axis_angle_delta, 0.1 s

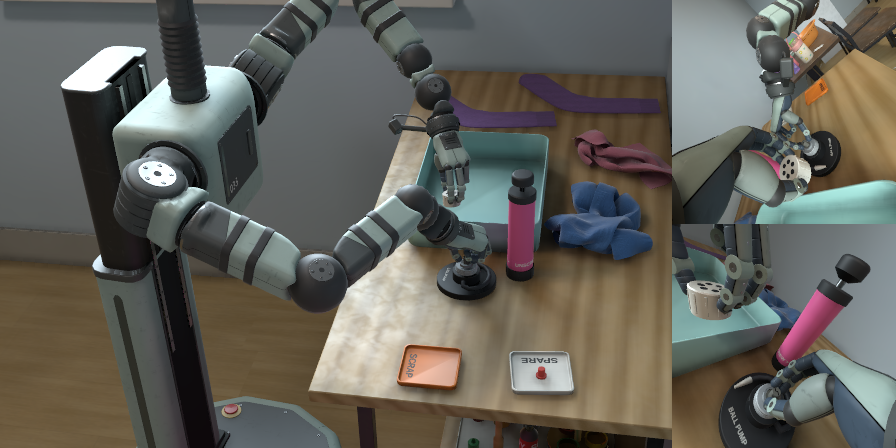R 503 129 61, -13 32 -94, 92 40 0, 13, tips 13 25 104, 20 50 105, 5 52 105, -9 34 56. L 454 222 135, 10 -15 -98, -54 82 -18, 26, tips 13 -19 105, 21 -57 105, 5 -58 105, -8 -36 47. Base. Camera 831 -1401 1158, -30 79 -54, 95 31 -7

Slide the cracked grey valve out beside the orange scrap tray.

right position: 0.0 0.0 0.0; rotation: -0.11 0.12 0.99 0.5; gripper: 0.6; thumb: 0.0 0.3 0.0; index: 0.0 -0.5 0.0; middle: 0.0 -0.5 0.0; ring: 0.0 0.0 0.0
left position: 0.0 0.0 0.0; gripper: 1.1; thumb: 0.1 -1.6 -0.4; index: -0.1 0.7 -0.2; middle: 0.0 0.8 -0.3; ring: 0.0 0.0 0.0
base: 0.0 0.0 0.0
